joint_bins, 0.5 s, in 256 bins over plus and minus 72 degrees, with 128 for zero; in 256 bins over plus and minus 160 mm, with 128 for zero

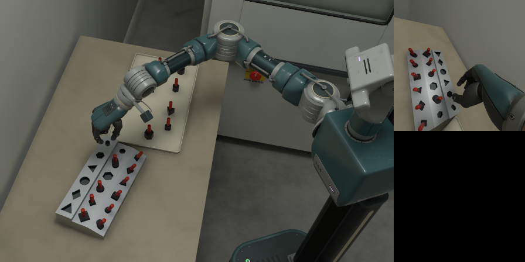R joints 88 66 -87 89 76 -55 21, 628 -345 969, 2 0 -100, 100 9 2, 11, tips 15 28 125, 15 66 126, 7 43 74, -10 40 66, -21 39 60. Torso joints 667. Base. Camera 803 566 2213, -28 -55 -79, -94 34 10

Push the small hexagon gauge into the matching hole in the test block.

127 147 124 138 111 124 160 28 128 128 128 128 128 128 128 128 128 128 128 128 128 128 128 128 128 128 128
